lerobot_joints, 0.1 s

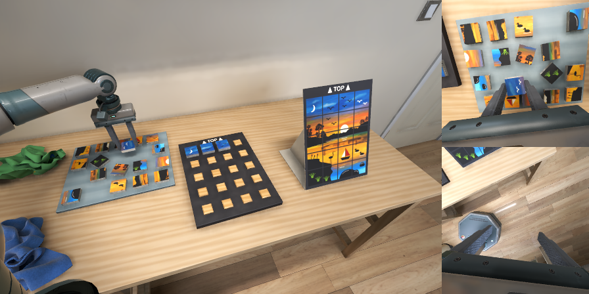R joints 3 112 5 127 -68 83 -144, 385 -461 274, 0 0 -100, 0 -100 0, 128. L joints 76 69 -82 90 85 -84 -124, 579 542 65, 1 0 -100, -58 81 0, 50. Torso joints 634. Base. Head 17 44. Camera 132 25 613, 69 21 -70, 29 -96 0
{"right_j1.pos": 2.9, "right_j2.pos": 112.2, "right_j3.pos": 4.7, "right_j4.pos": 127.2, "right_j5.pos": -67.6, "right_j6.pos": 82.6, "right_j7.pos": -144.0, "right_grip.pos": 100, "left_j1.pos": 75.8, "left_j2.pos": 69.0, "left_j3.pos": -81.8, "left_j4.pos": 89.5, "left_j5.pos": 84.8, "left_j6.pos": -84.4, "left_j7.pos": -124.0, "left_grip.pos": 39, "t1.pos": 633.8, "forward.pos": 0.0, "left.pos": 0.0, "turn_left.pos": 0.0, "pan.pos": 17.0, "tilt.pos": 44.0}

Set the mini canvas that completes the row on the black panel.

{"right_j1.pos": 2.9, "right_j2.pos": 112.3, "right_j3.pos": 4.8, "right_j4.pos": 127.1, "right_j5.pos": -67.4, "right_j6.pos": 82.7, "right_j7.pos": -144.1, "right_grip.pos": 100, "left_j1.pos": 77.9, "left_j2.pos": 62.8, "left_j3.pos": -82.3, "left_j4.pos": 90.0, "left_j5.pos": 84.6, "left_j6.pos": -86.9, "left_j7.pos": -104.0, "left_grip.pos": 34, "t1.pos": 632.3, "forward.pos": -0.1, "left.pos": 0.1, "turn_left.pos": 0.0, "pan.pos": 17.0, "tilt.pos": 44.0}
